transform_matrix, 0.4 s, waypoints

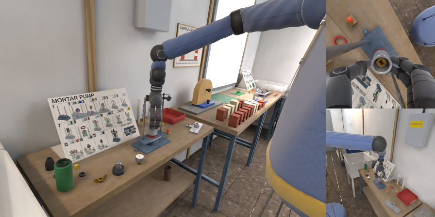R 752 -278 127, 1 2 -100, -78 63 1, 46, tips 0 -34 176, 15 34 178, -15 34 178. Base. Camera 149 402 528, 59 -74 -33, -76 -65 9
matrix: -0.627 -0.779 0.009 0.752 -0.779 0.627 0.020 -0.278 -0.022 0.006 -1.000 0.127; gripper: 0.046; thumb: 0.000 -0.034 0.176; index: 0.015 0.034 0.178; middle: -0.015 0.034 0.178
base: 0.000 0.000 0.000

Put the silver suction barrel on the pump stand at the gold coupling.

matrix: -0.627 -0.779 0.010 0.752 -0.779 0.627 0.021 -0.277 -0.022 0.005 -1.000 0.119; gripper: 0.032; thumb: 0.000 -0.020 0.172; index: 0.015 0.024 0.175; middle: -0.015 0.023 0.175
base: 0.000 0.000 0.001
